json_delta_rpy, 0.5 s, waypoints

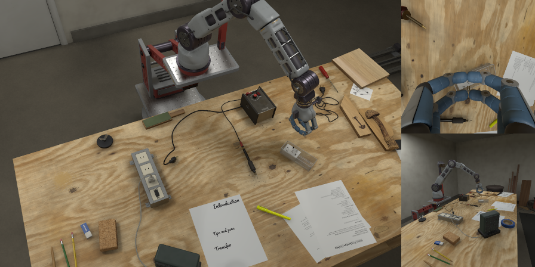R 900 229 129, 21 12 -97, 96 17 23, 0, tips 18 -8 130, 18 6 130, -18 8 131, -18 -8 131. Camera 1566 -579 1380, -52 26 -81, 40 92 4

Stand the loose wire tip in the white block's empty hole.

{"arm": {"position": {"x": -14.8, "y": -31.7, "z": -0.8}, "rotation": {"roll": -17.9, "pitch": 9.8, "yaw": 12.8}, "thumb": {"thumb_x": 0.0, "thumb_y": 0.3, "thumb_z": -0.1}, "index": {"index_x": 0.0, "index_y": -1.3, "index_z": -0.9}, "middle": {"middle_x": 0.0, "middle_y": -4.0, "middle_z": -2.5}, "ring": {"ring_x": 0.0, "ring_y": 4.1, "ring_z": -2.5}}}
